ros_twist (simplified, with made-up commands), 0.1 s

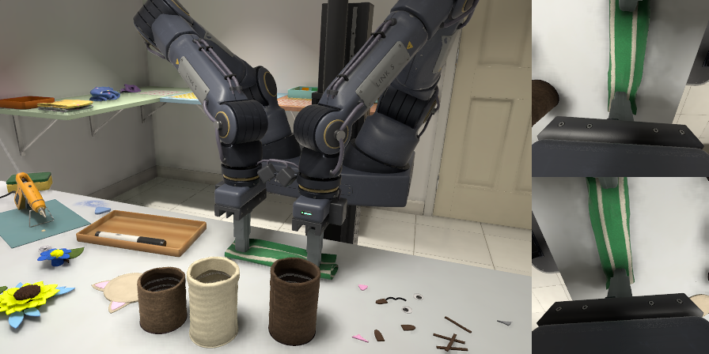R 482 -31 762, 0 0 -100, 100 -2 0, 0. L 482 104 763, 0 0 -100, -100 2 0, 0. Base. Camera 1059 250 1105, -88 -36 -32, -38 92 1

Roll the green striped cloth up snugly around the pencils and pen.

right_twist: {linear: {x: 0.058, y: -0.006, z: -0.004}, angular: {x: 0.00, y: 0.00, z: 0.00}}
right_gripper: {position: 0.000}
left_twist: {linear: {x: 0.056, y: -0.005, z: 0.002}, angular: {x: 0.00, y: 0.00, z: 0.00}}
left_gripper: {position: 0.000}
cmd_vel: {linear: {x: 0.000, y: 0.000}, angular: {z: 0.00}}
